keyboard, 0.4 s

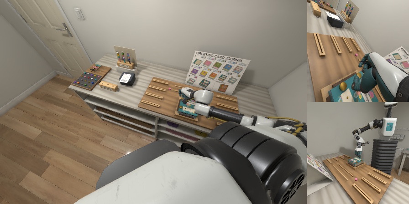R 204 602 447, -9 99 13, -31 -15 94, 17, tips 17 24 107, 17 70 107, 6 44 74, -10 40 66, -21 39 60. Base. Head -25 55. Camera 734, 0 82 57, 100 0 0

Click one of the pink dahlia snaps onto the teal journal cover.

> a6 f3 w51 i3 e11 j4
